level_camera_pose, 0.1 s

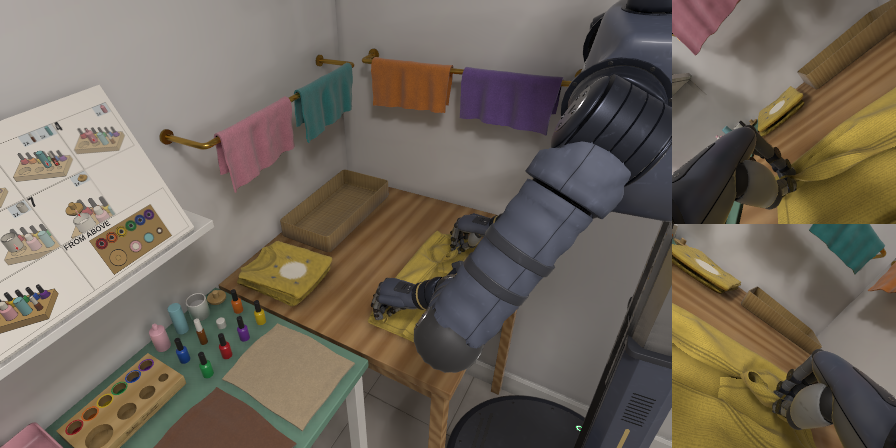R 266 816 1006, -26 93 24, -69 -36 63, 0, tips 15 39 125, 22 52 126, 4 49 127, -13 47 122, -27 49 109. L 55 828 805, -30 93 20, 78 36 -52, 0, tips 15 -36 125, 21 -50 126, 8 -50 126, -13 -47 121, -27 -49 110. Base. Camera 858, -5 58 82, 100 8 0
R566704501474593524431464563000t500500500i500500500m500500500r500500500l500500500 L514707451470593520578536448000t500500500i500500500m500500500r500500500l500500500 B500500500

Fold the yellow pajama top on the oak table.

R567707501473593525432463563000t506543474i496475487m502485491 L514708451469593521577537448000t506457475i498524488m496512493l499499500
